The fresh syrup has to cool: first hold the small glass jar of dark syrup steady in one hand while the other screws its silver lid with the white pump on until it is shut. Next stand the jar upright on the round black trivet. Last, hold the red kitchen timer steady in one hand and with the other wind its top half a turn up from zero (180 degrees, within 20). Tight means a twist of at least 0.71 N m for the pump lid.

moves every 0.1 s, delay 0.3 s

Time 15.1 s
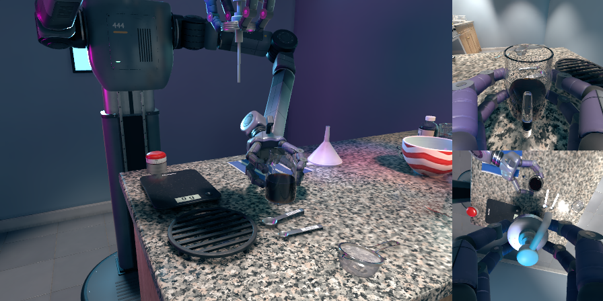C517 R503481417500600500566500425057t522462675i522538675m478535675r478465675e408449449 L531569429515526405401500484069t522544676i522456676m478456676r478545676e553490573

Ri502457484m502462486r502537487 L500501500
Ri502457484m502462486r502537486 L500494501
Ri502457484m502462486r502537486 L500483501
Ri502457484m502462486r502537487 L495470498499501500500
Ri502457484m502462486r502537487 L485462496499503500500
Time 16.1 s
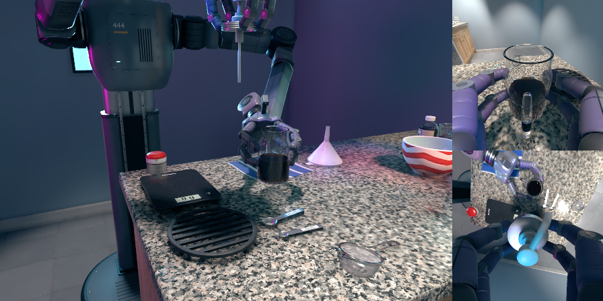C517 R503481417500600500566500425057t522462675i522538675m478535675r478465675e408448449 L523550427508526404400500492068t522543676i522456676m478456676r478544675e553486578

Ri502457483m502462486r502537486 L463474482499510500500e503493481
R498504500i502457484m502462486r502537487 L471482485499509500500e502496484
R498513500i502457484m502462486r502537487 L486490493e501497493
R498524500500498500500i502457484m502462486r502537487 Le500499499
R500533501500495500500i502457483m502462486r502537486
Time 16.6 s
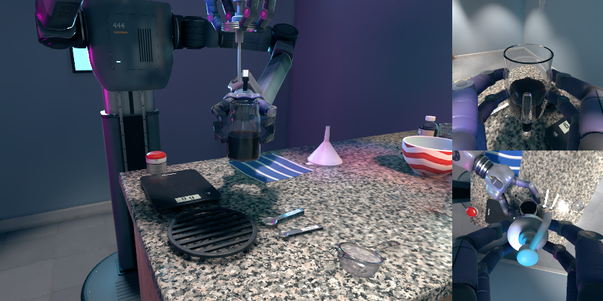C517 R503482417500600500566500425057t522462675i522538675m478535675r478465675e408449449 L504536418491526404400500509068t522543676i522456676m478456676r478544675e554483572

R500539501500493500500i502457483m502462486r502537486
R499541501500492500500i502457483m502462486r503537486 L500499500
R498542500500491500500i502457484m503462486r503537487
R499542500500491499500t499529490i502458484m503462486r503537486
R500532501501494499500i503457483m503462486r503537486
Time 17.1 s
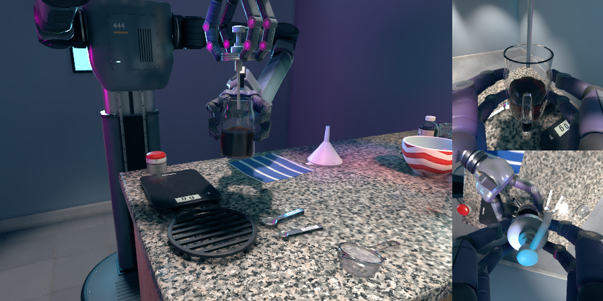C517 R503501417499600500573500431057t522462675i522538675m478535675r478465675e403458443 L504536418490526404401500510068t522543676i522456676m478456676r478544675e554483572

R500514501i503457483m503462486r503537486
R500501501500499500500i503457483m503462486r503537486
Ri503458484m503462486r503537487
Ri503458484m503462486r503537487
R499499501i503457483m503462486r503537486
